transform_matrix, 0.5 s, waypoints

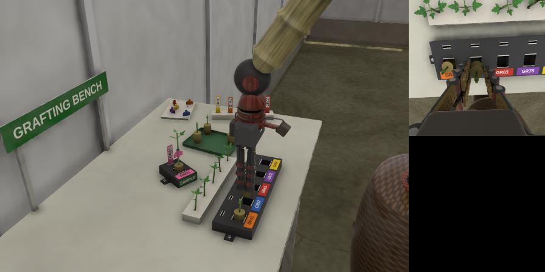R 434 204 95, 0 -1 -100, 29 -96 1, 25. Base. Camera -3 902 669, 56 -68 -48, -77 -63 -1
matrix: 0.956 0.292 0.003 0.434 0.292 -0.956 -0.008 0.204 0.000 0.008 -1.000 0.095; gripper: 0.025
base: 0.000 0.000 0.000

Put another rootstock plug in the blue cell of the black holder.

matrix: 0.955 0.298 -0.003 0.433 0.298 -0.955 -0.002 0.205 -0.003 0.001 -1.000 0.081; gripper: 0.024
